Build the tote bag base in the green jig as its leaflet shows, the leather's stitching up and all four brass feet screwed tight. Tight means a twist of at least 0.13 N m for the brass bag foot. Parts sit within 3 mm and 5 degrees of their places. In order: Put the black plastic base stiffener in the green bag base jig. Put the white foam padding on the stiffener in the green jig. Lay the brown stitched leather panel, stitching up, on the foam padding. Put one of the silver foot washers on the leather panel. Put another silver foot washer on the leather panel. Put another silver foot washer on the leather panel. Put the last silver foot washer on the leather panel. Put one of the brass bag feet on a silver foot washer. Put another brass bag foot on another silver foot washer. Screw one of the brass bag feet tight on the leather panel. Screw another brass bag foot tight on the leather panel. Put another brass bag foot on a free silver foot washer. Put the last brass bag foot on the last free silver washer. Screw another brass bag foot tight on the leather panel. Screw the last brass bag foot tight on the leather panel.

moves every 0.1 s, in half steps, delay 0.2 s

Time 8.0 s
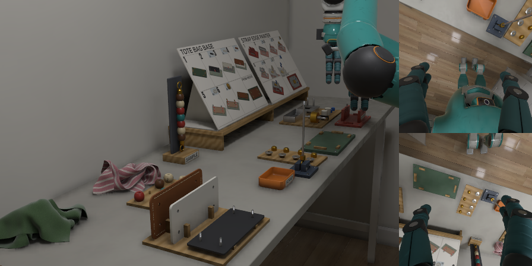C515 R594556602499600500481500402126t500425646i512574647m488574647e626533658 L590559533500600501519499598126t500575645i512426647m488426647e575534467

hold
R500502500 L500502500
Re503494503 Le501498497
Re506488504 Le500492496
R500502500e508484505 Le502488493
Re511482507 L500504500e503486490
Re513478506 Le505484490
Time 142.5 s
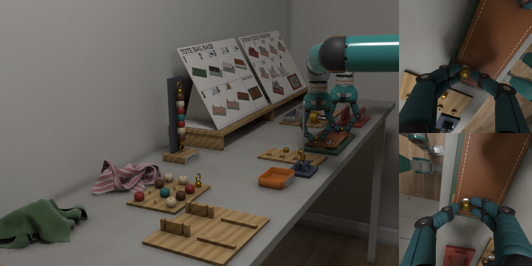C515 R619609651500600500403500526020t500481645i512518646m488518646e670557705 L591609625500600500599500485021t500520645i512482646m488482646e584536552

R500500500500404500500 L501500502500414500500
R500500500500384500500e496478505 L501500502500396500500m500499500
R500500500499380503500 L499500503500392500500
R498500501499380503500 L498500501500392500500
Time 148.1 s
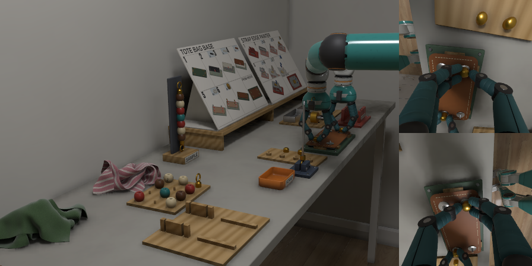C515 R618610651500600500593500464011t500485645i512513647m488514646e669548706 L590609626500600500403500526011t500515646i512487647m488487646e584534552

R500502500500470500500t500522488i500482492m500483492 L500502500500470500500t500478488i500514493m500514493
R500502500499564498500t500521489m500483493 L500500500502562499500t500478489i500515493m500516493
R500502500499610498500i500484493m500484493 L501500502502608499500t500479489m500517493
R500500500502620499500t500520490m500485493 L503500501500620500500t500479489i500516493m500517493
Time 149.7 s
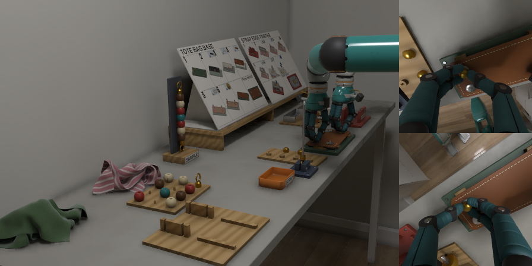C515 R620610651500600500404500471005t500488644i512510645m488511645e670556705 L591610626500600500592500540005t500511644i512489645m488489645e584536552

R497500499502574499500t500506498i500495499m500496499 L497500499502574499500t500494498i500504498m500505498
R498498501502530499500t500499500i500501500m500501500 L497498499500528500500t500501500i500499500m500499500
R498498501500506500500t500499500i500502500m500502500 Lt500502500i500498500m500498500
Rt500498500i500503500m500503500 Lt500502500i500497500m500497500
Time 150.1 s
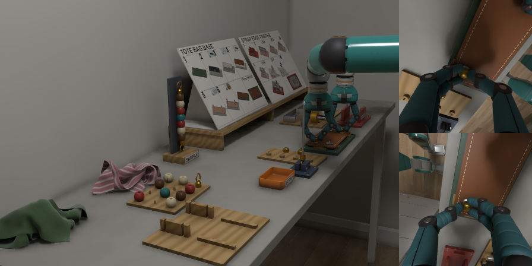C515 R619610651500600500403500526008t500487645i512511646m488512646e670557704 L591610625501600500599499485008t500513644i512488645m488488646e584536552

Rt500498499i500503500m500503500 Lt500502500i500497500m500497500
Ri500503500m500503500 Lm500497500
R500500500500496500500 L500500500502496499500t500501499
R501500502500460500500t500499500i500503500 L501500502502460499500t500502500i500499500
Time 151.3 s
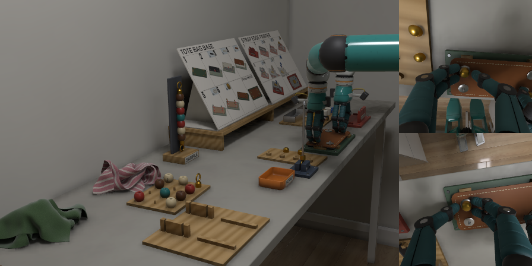C515 R619610652500600500462500408021t500480645i512519646m488519647e670552705 L591610626500600500528500596021t500520645i512482647m488482647e584535552

R500500500498380501500t500502500i500499501m500497500 L498500501499380498500t500498500i500502500m500503500
R499500498499378503500t500505500i500496501m500495500 L499500498499378498500t500496500i500505500m500505500e499492503
R499500498501380502500t500505500m500495500 L499500498497380499500t500495500m500505500
R500500500501380502500t500505500i500494500m500495500e494482501 L499500498498380501500t500496500i500505500m500505500
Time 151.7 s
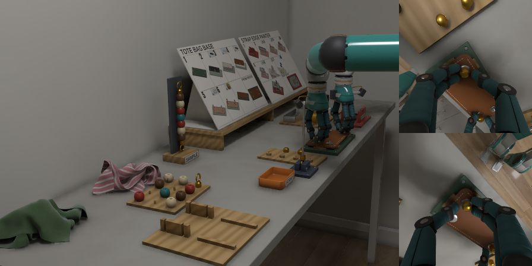C515 R619610652500600500548500412018t500482645i512518647m488517647e669550706 L590610626501600501442500582018t500518645i512483647m488483647e584535552

R499498498500380500500t500502499i500497499m500498499 L499500498500380500500t500500501i500501500m500501500
R499502498498380501500t500510496i500492497m500492497 L499500498500380500500t500495498i500504498m500504498
R499502498498388501500t500518491i500486494m500486494 L500502500499388498500t500486493i500510495m500511495
R500502500500462500500t500520489i500484492m500484493 L500502500499462498500t500479489i500515493m500516492
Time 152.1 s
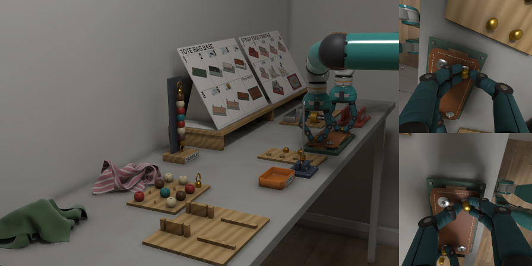C515 R618610651500600500599500484009t500486645i512513646m488512646e668547706 L590610626500600501400500505011t500515646i512487646m488487647e584534552

R500502500500554500500t500519490i500485493 L500502500500554500500i500515494m500516493
R501502502500606500500t500514493i500489495m500488495 L501500502501606502500t500479489i500516493m500517492
R501500502502618499500t500513495i500490496m500489496 L501500502501618502500t500479488i500517492m500518491
R501500502502620499500t500516493i500488495m500487495 L501502502500620500500t500478488i500518492m500518492
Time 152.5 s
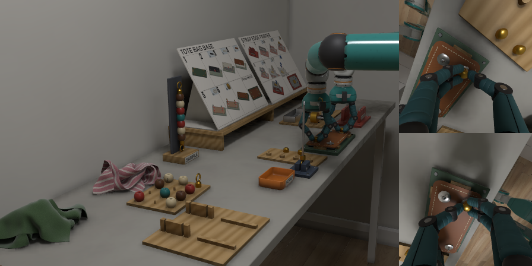C515 R618610651500600500594500466005t500488644i512511645m488511646e669548706 L590610626500600501403500523006t500512644i512489645m488489645e584535552

R500502500500620500500t500518491i500486494m500485494 L500502500500620500500t500479489m500517492
R500502500499620498500t500519491 L502502499500620500500
R500502500499620498500t500518491m500486494e502506499 L502502499500620500500
R500502500501622497500m500487494 L500502500500622500500
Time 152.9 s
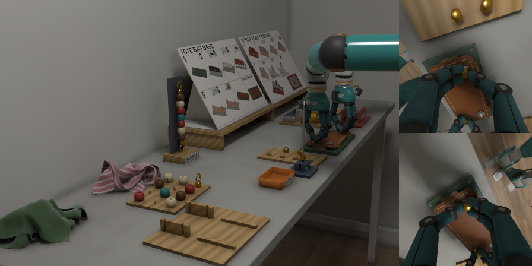C515 R619610652500600500532500405005t500488644i512511645m488511646e669551706 L590610626500600500457500590005t500511643i512490645m488490645e584535552

R500502500502622499500t500516492i500487495 L500502500503622501500
R500502500502620499500 L500502500503620501500
R500502500500620500500 L500502500500620500500e500496500
R499502498500620500500 L500502500500620500500t500480490i500517492m500516493
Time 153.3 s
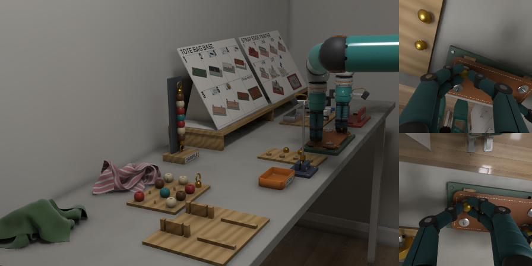C515 R619610652500600500446500416005t500488644i512511646m488511645e670553706 L591610626500600501545499589005t500511643i512490645m488490645e584536552

R499502498500620500500 L499502498501620502500
R498502501501620497500i500489495m500488495 L499502498503620501500
R498502501501618497500t500514494i500490496m500490496 L499502498502616499500t500483492i500515494m500514494
R498500501500582500500t500506498i500496499m500496499 L500502500500580500500t500493497i500506498m500506498
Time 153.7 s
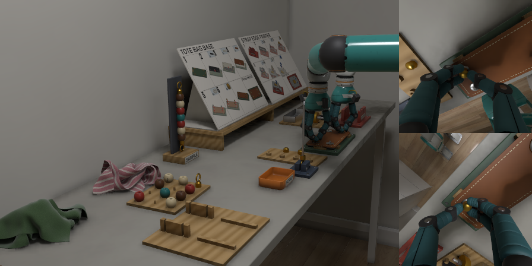C515 R620610651500600500401500490005t500488644i512511646m488510645e670556705 L591610626500600501598500521005t500511643i512490645m488490645e584536552

Rt500499500i500501500m500501500 L498500501500532500500t500501500i500499500m500499500
R498500501500506500500t500498500i500502500m500502500 L498498501500508500500t500502500i500498500m500498500
R498500501t500498500i500503500m500503500 Lt500502500i500498500m500497500
Rt500497500i500504500m500504500 L500500500t500502500i500497500m500497500
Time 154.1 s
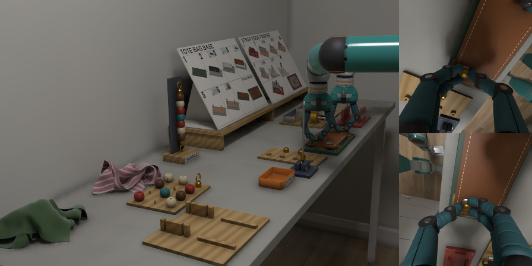C515 R619610651500600500403500526010t500485645i512512646m488512646e671558705 L591610626500600500599500485009t500514644i512487646m488488646e584536552

hold
Rt500498499 L500500500500498500500
R500498500500466500500t500499500i500502500m500503500 L500500500500466500500
R500498500501420502500t500498500i500502500 L500500500500420500500t500501500i500498500m500498500
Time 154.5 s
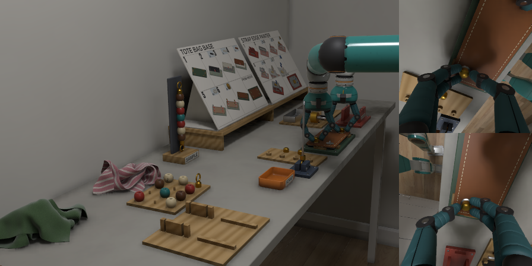C515 R619610651500600500403500526016t500482645i512516646m488515646e670558705 L591610626500600500599500485014t500516644i512485646m488485646e584536552

R500500500501394502500t500498501i500502501m500503501 L500500500500392500500t500502500i500498500m500497500
R501500502500388500500e499478503 L498500501498386501500t500503501i500497501m500497501
R499500503500386500500i500501500 L498500501497386499500t500503501
R498500501498386501500t500501500i500498500m500499500 L501500502500386500500t500501501i500500501m500500501
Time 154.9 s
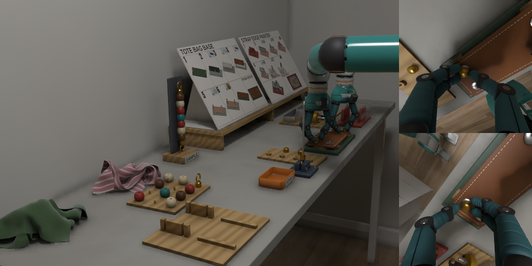C515 R619610652500600500410500457021t500480645i512518647m488518646e670555705 L591610626500600500585500553018t500518644i512483646m488483646e584536552

R500504500500386500500t500505500i500495500m500495500 L500504500500386500500t500497501i500505500m500505500
R498500501500384500500 L498498501500386500500e498492501
R498498501498386501500t500505500i500495500m500495500 L498498501500386500500t500495500i500506500m500505500
R500500500498386501500t500502499i500498499m500499499 L500500500500386500500t500498499i500502499m500501499
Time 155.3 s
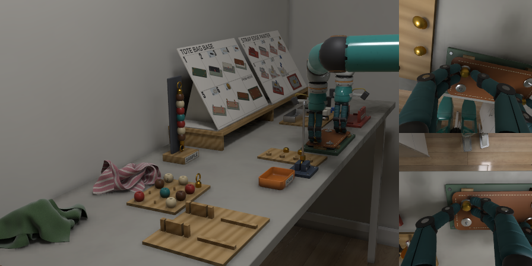C515 R619610652500600500473500404014t500484645i512515647m488515647e670552705 L590610626500600500516500599014t500517646i512485647m488485647e584535552

R499500498499386503500t500510496i500492497m500493497 L497500499500386500500t500491497i500506498m500506498
R499502498501388502500t500518492i500486494m500487495 L497504499499388498500t500485493i500511495m500512495
R500502500500452500500t500522489i500483493m500483493 L500504500499452498500t500480490i500516493m500516493
R500502500500544500500 L502502499500544500500t500482491i500514494m500514494
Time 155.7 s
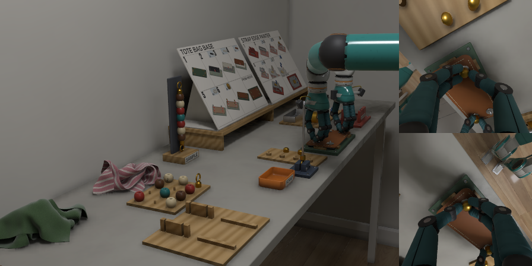C515 R619610652500600500555500416007t500488645i512511646m488512646e669550706 L590610626500600500436500577007t500513645i512488646m488488646e584535552

R500502500500600500500t500516492i500487495m500487495e502506499 L502502499500600500500i500515493m500514494
R502502499499614498500t500512494i500490496m500490496 L502504499500616500500m500513495
R500502500499616498500t500514494i500489496m500489496 L502504499500618500500
R500502500501614497500t500515493i500488495m500488495 L502504499500614500500
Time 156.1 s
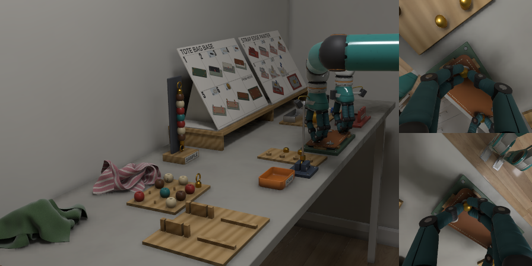C515 R619610652500600500503500400006t500488644i512511646m488512646e670551706 L590610626500600500486500599005t500512644i512489645m488490645e585535552

R500502500502616499500t500516493m500487495 L500504500500616500500
R500502500502614499500 L500504500500616500500
R499502498500614500500t500515493m500488495 L500504500501616502500
R499502498500614500500i500489495 L502504499501616502500t500483492i500513494
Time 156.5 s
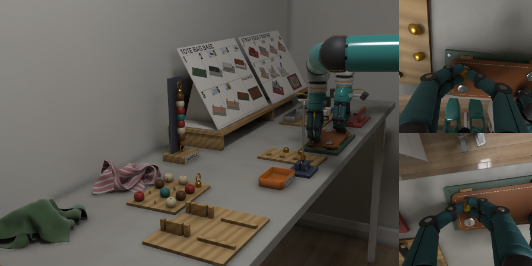C515 R619610652500600500426500432006t500488644i512511646m488511646e670554705 L591610626500600500565500576005t500512644i512489645m488490645e585536552

R498502501500616500500t500514493e502510499 L501504497500618500500
R498502501499614498500t500513494i500490496m500490496 L499504498500616500500t500485493i500512495m500511495e499496498
R498500501499582498500t500506498i500496499m500496499 L500502500500582500500t500493497i500506498m500505498
R498500501500536500500t500499500i500501500m500501500 L500500500500536500500t500501500i500499500m500499500
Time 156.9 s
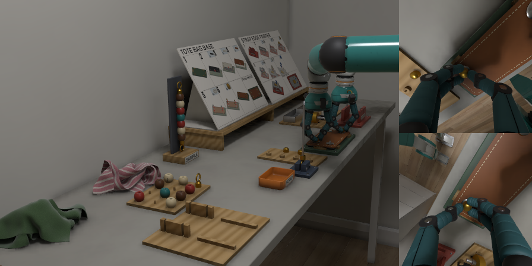C515 R620610651500600500401500511006t500488644i512510646m488511646e671557705 L591610626500600500600500501005t500512644i512489645m488490645e584536552

R498500501t500499500i500502500m500502500 Lt500502500i500498500m500498500
Rt500498500i500503500m500503500 L500500500t500503500i500498500m500497500
Rt500497500i500504500m500504500 Lt500503500i500497500m500496500
Ri500504500 Lt500503500
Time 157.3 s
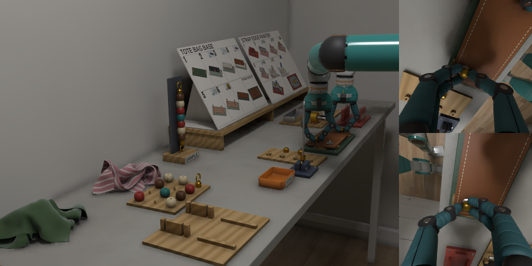C515 R619610651500600500404500526011t500485645i512513646m488514646e671557705 L591610625500600500599500485011t500515644i512486646m488487646e584535552

Rt500498500 Lt500501500
R500498500500478500500t500498500i500503500m500502500 L500500500500478500500t500501500i500498500m500498500
R500496500500432500500t500497500i500503500m500502500 L498498501499432498500t500502500i500498500m500497500
R499498503500396500500 L498498501499398498500t500502501m500497501
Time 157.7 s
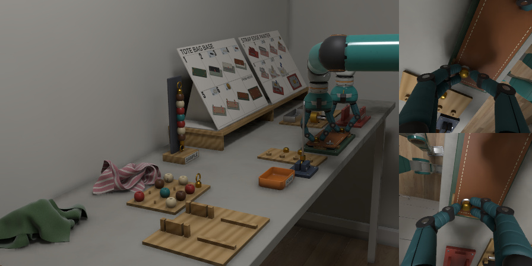C515 R619610651500600500402500520017t500482645i512517646m488517646e671557705 L591610626500600500600500491016t500517644i512484646m488484646e584535552

R499500503501384502500m500502500 L498498501500386500500t500502501i500498501
R500500500501384502500 L501500502500384500500
R500500500500382500500 L500500500500382500500
R498500501500382500500 L500500500499382498500
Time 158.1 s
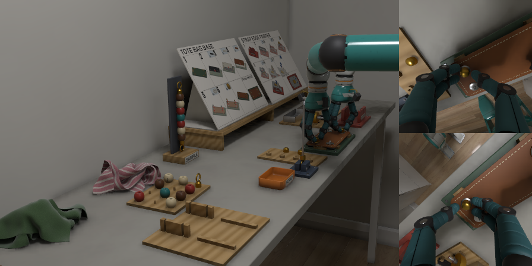C515 R619609652500600501418500443022t500480645i512519646m488519646e670554705 L591609626500600500575500566021t500519645i512482647m488481647e584535552

R498500501500382500500 L498500501497382499500
R500500500498384501500 L498500501498384501500
R500500500498384501500 L498500501498384501500
R500500500500384500500 L497500499500384500500e500492500
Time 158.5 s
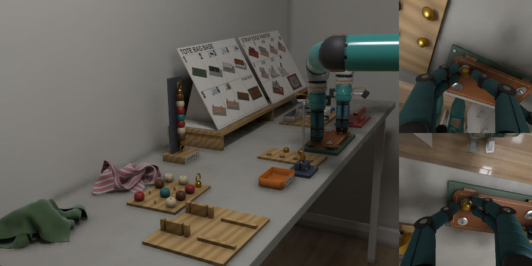C515 R619609652500600500492500400022t500480645i512519646m488519646e670552706 L590609626500600500497500600021t500520645i512481647m488481647e584535552

R497500499500382500500 L499502498500382500500
R497500499498384501500 L499500498500382500500
R500502500498382501500e497484502 L500500500499382498500
R500500500501382502500 L500500500499384498500t500495500i500506500m500505500
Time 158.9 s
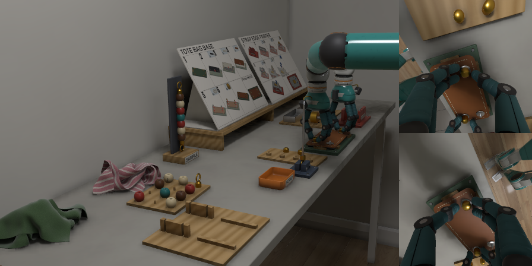C515 R619609652501600500571500430022t500480645i512519646m488519646e669549706 L590609626500600500421500561021t500520645i512481647m488481647e584534552

R499502498501384502500 L499502498498384501500
R499502498499406506500t500497500i500503500m500502500 L499504498499406498500t500495500i500506500m500505500
R502502499499450513500 L500506500500450493500t500495500i500506500m500505500
R503504501499486517500t500498500 L500504500501486490500t500501500i500506500m500505500
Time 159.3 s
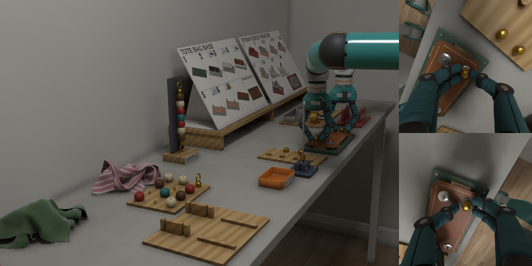C515 R618609651499600500600501504023t500479645i512520646m488520646e669547706 L590610626501600500401501485012t500515646i512487647m488486647e584534552

R503508501499500517500 Lt500499500i500502500m500501500
R502510499497500511500 L500502500501512497500t500489495i500508496m500507497
R500508500499500506500i500500501m500500501 L499502498500536500500t500478489i500515492m500514493
Rm500501501 L499502498500556500500t500471484i500521489m500520490
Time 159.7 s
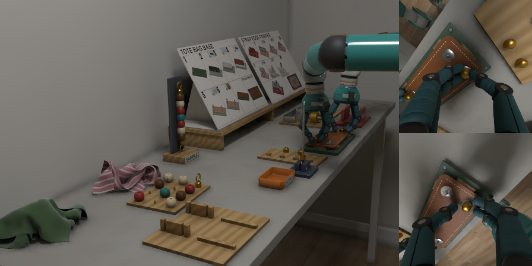C515 R619610651488599499599512511026t500477645i512521645m488521646e674547708 L590610625505600501402505482009t500515646i512489647m488488647e584535551

L500502500500564500500
Rm500501501 L499502498500564500500t500475487i500517492m500517492
Ri500501502 L499502498500564500500t500473485i500518491m500520490
Rm500502502 L498502497500564500500i500516492
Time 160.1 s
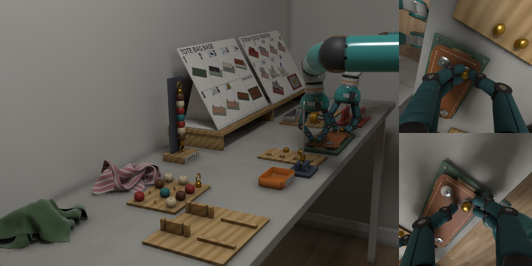C515 R619610651487599499599513511026t500477645i512521646m488521646e674547708 L590610625505600499404506526005t500513645i512493645m488489646e584536552

L498504497501564502500i500513494
L496504498501562502500i500510495m500522489
L498504497500556500500t500474485i500501500m500522490
L496504498498552501500
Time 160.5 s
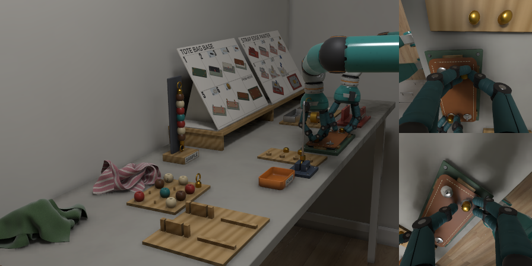C515 R619610651487599499599513511026t500477645i512521646m488521647e674547708 L589610626504600497426505567000t500512645i512501642m488488646e585536553

Rm500503501 L496504498498550501500
Ri500502501 L496504498500550500500
L495504496501552502500
L495504496501552502500e501492502
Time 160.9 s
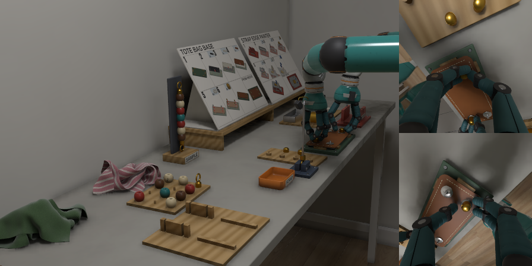C515 R619610651487599499599513511026t500477645i512521646m488521647e674547708 L590610626503600496456505590000t500511644i512501642m488488646e585537554

L494504499500552500500i500500501m500523489
Ri500503501m500503501 L494504499500550500500
R500510500i500503501 L493504497501550502500
Ri500503502m500504501 L493504497499542503500
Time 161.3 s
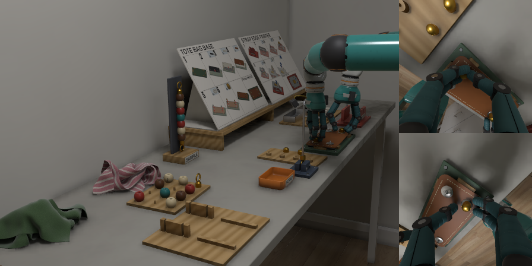C515 R619610651487599499599513511026t500477645i512521646m488521646e674547708 L590610626501600495493505600000t500510644i512500643m488487647e586536555

L493506497498522501500
Rm500504502 Lt500478487i500503498m500525486
Ri500504502
hold
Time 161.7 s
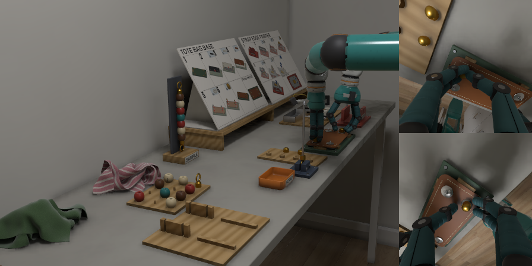C515 R619610651487599499599513511026t500477645i512520646m488521646e674547708 L590610627500600495512505599000t500508643i512498644m488486647e586535556

L492506495498508501500
Rm500504501 L492506495498526501500
Ri500505501 L494506494501538502500
L493508497501544502500t500479488i500502500m500526487
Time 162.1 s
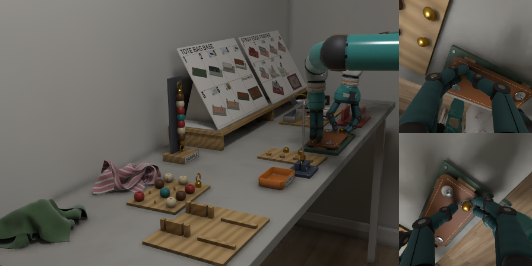C515 R619610651487599499599513511026t500477645i512520647m488521647e674547708 L590610627500600495521505598000t500508643i512498643m488486646e586535556

L493508497498546501500
Ri500505502 L493508497498544501500
Rm500504502 L493508497501536502500
hold
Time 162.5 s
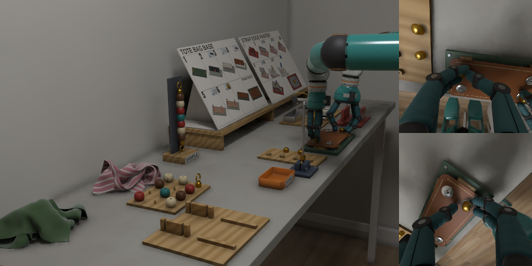C515 R619610651487599499599513511027t500477645i512521646m488521646e674547708 L591609627498600495551505586000t500508643i512498644m488487646e586535556

Ri500506502 Li500504498
Lt500485492i500503498m500524487
Rm500505501 L492512498498500501500t500489495i500500499m500522489
Lt500493497i500497501m500519491
Lt500497500i500494502m500516493
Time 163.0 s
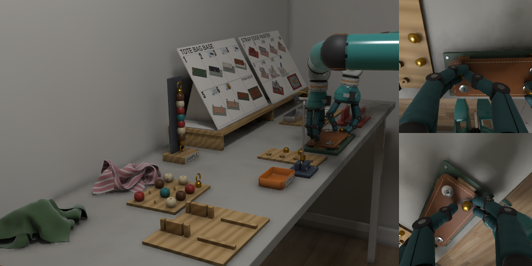C515 R619610651487599499599513511027t500477645i512521647m488521647e674547708 L591609627498600496558504581000t500506641i512497645m488486646e586535556

L492510495502500499500t500499500i500496501m500510496
L496508493505500497500i500499500m500502499
L499506491507498496500t500500499m500499500
Lt500501499i500497500m500498500
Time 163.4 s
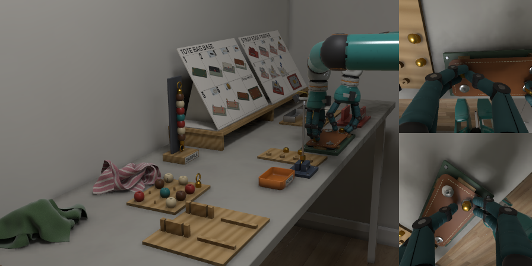C515 R619610651487599499599513511027t500477645i512521647m488522646e674547708 L591609627499600498559502581000t500508642i512497644m488486646e585535554

Lt500502500i500495501m500497500
Rm500503502 Lt500505501i500490501m500495500
L500504496t500510503i500483503m500494500
Lt500512503i500480503m500497500
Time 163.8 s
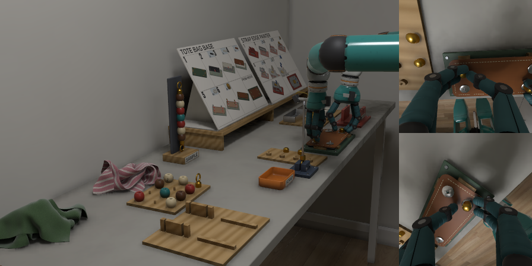C515 R618610651487599499599513511028t500477645i512522647m488523647e674547708 L591609626500600500559500581005t500511642i512496643m488482646e585536552

Rm500502501 Li500481503m500501500
Lt500503501i500493501m500502500
Lt500500501i500501501
Li500505500
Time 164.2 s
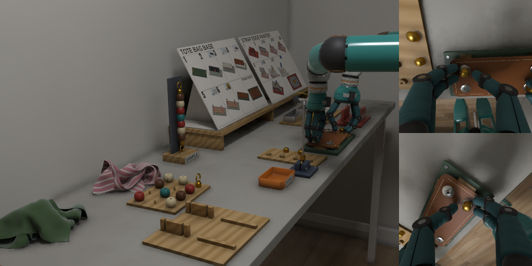C515 R618610651487599499599513511028t500477645i512522647m488522647e674547708 L591610626500600500558500581027t500522645i512476646m488480646e584536552

hold
Rm500502501
hold
hold
hold
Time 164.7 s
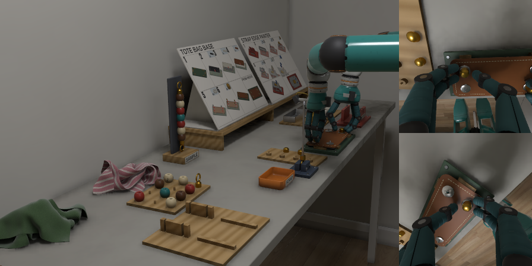C515 R618610651487599499599513511027t500477645i512522647m488522647e674547708 L591610626500600500558500581023t500521646i512480646m488481646e584536552

Rm500502501 L500504500
hold
Ri500504501
Rm500502501 L499502503
hold
Rm500502501 Lt500499500
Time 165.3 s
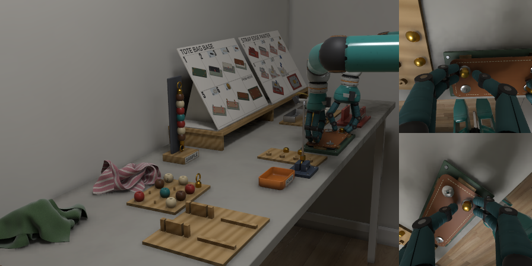C515 R619610651487599499599513511027t500477645i512522647m488522647e674547708 L591610626500600500558500581023t500521646i512480646m488481646e585536552

L498498501502468499500
Rm500502501 L498496501501426497500t500498500i500501500m500501500
L497498499499400498500t500495500i500505500m500504500
L497502499497396499500t500495500
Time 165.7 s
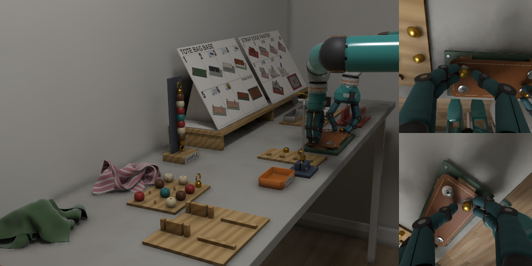C515 R619610651487599499599513511027t500477645i512522646m488521647e674547708 L590609626501600501535499594022t500520646i512480646m488481646e584536552

L498506501496424500500t500495500i500505500m500504500
L499506503490468499500t500495500i500505500m500504500
L499504503492494498500t500495500i500505500m500504500
L500502500t500501500i500502500m500504500
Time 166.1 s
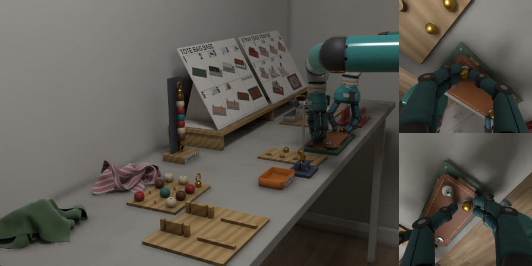C515 R619610651487599499599513511027t500477645i512522646m488521647e674547708 L590610626501600497482503598012t500514646i512486647m488485646e585536554

L499502498t500493497i500506498m500504498
Ri500504502 L497502499t500482491i500513494m500512495
L496502500500510500500t500475487i500518492m500516493
Rm500503501 L496502500500524500500t500479490i500516493m500512495
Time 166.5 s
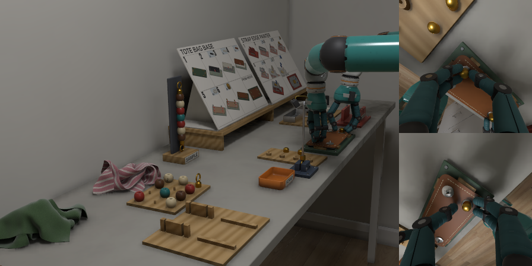C515 R619610651487599499599513511027t500477645i512522646m488521647e674547708 L590610626502600496483504598008t500513645i512487647m488488646e586536555

Ri500504502 L493504500500534500500t500477488i500519491m500514494
L493504500500536500500t500475486i500521490m500515493
L493504500500536500500t500473484m500517491
L493504500501536502500m500517492
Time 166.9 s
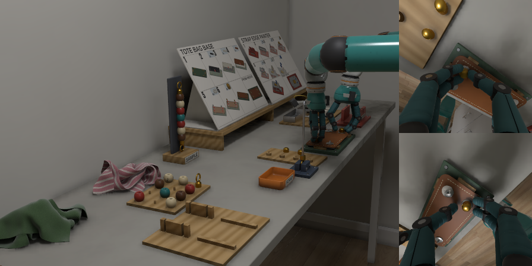C515 R619610651487599499599513511027t500477645i512521646m488521647e674547708 L590610626501600495504505600006t500512645i512489646m488490646e586536555

Rm500504501 L493504500501528502500t500474485
hold
Ri500505502
hold
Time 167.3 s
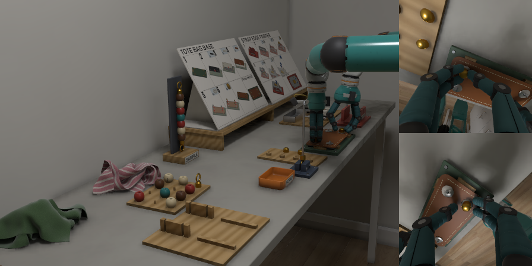C515 R619610651487599499599513511026t500477645i512521647m488521647e674547708 L590610626500600495521505598005t500511645i512489645m488490645e586536555

Rm500504501 Lt500476487i500517493m500515493
L494502499504502500500t500489495i500508497m500507497
L499498498509502499500t500501500i500499500m500499500
L501498497509502499500t500502500i500498500m500499500
Ri500505502m500504501 Lt500502500i500497500m500498500
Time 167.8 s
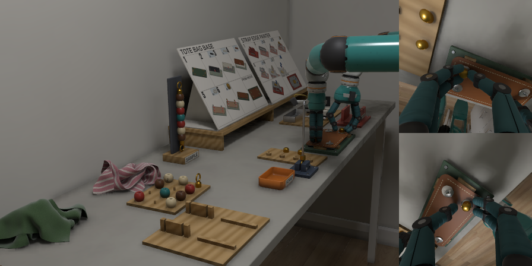C515 R619610651487599499599513511027t500477645i512521647m488521647e674547708 L590610626500600498522502598007t500513645i512489646m488488646e585536553

Lt500502500i500497500m500497500
Lt500505499i500494500m500494500
Lt500505500i500493501
Li500496501
